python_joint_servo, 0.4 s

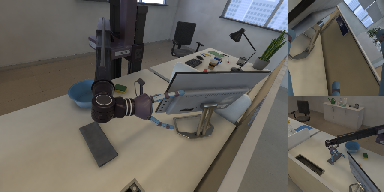R joints -60 267 276 83 -96 -15, 325 949 315, -90 41 -12, 37 89 24, 142, tips 0 -82 147, 71 41 147, -71 41 147. Torso joints 615. Camera 688 1125 653, -59 -51 -63, -73 67 14
arm.servo_j([-1.040, 0.267, 0.276, 1.447, -1.674, -0.261])
arm.gripper.move(0.142)
arm.move_thumb(0.000, -0.082, 0.147)
arm.move_index(0.071, 0.041, 0.147)
arm.move_middle(-0.071, 0.041, 0.147)
torso.move(0.615)

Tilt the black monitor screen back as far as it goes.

arm.servo_j([-1.017, 0.199, 0.207, 1.373, -1.484, -0.302])
